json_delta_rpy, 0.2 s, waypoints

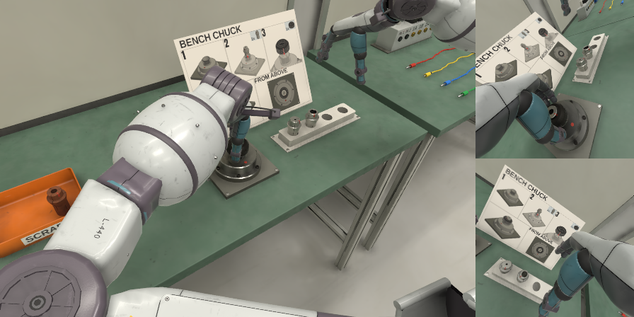R 776 -69 212, 0 0 -100, 98 20 0, 119, tips 21 -13 152, 30 129 154, 6 130 155. L 713 256 86, 0 0 -100, -88 47 1, 66, tips 22 -14 153, 30 -101 155, 5 -101 154. Camera 111 528 669, 66 -30 -69, -39 -92 3

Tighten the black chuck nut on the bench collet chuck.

{"right": {"position": {"x": 0.0, "y": 0.1, "z": -0.2}, "rotation": {"roll": -0.2, "pitch": 0.0, "yaw": 0.4}, "thumb": {"thumb_x": 0.1, "thumb_y": 0.4, "thumb_z": 0.2}, "index": {"index_x": -0.1, "index_y": -0.3, "index_z": 0.0}, "middle": {"middle_x": 0.1, "middle_y": 0.2, "middle_z": 0.0}}, "left": {"position": {"x": 0.2, "y": 0.5, "z": -1.9}, "rotation": {"roll": 0.1, "pitch": -0.2, "yaw": 39.2}, "thumb": {"thumb_x": -0.2, "thumb_y": 0.4, "thumb_z": 0.0}, "index": {"index_x": 0.0, "index_y": 0.4, "index_z": 0.0}, "middle": {"middle_x": 0.0, "middle_y": -0.1, "middle_z": 0.0}}}
